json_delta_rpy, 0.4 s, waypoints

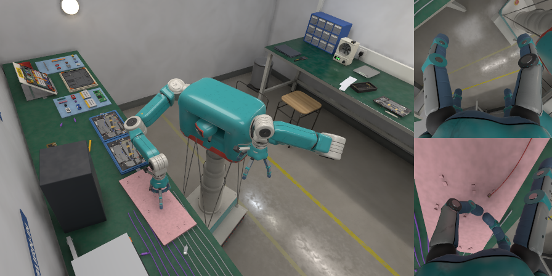R 459 -23 44, 1 0 -100, -73 68 -1, 4, tips 0 -9 111, 95 0 110, 0 8 111, -96 0 109. L 271 341 339, 0 0 -100, 0 -100 0, 126, tips 0 73 123, 73 0 123, 0 -73 123, -73 0 123. Base. Camera 1041 605 1181, -62 -41 -67, -60 80 7

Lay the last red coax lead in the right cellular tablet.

{"right": {"position": {"x": -26.1, "y": -31.1, "z": -28.4}, "rotation": {"roll": 0.0, "pitch": 0.0, "yaw": -9.9}, "thumb": {"thumb_x": 0.0, "thumb_y": 0.3, "thumb_z": -0.6}, "index": {"index_x": 1.7, "index_y": 0.0, "index_z": -1.6}, "middle": {"middle_x": 0.0, "middle_y": 0.3, "middle_z": 0.2}, "ring": {"ring_x": -0.2, "ring_y": 0.0, "ring_z": 0.4}}, "left": {"position": {"x": -0.3, "y": -0.3, "z": 0.1}}}
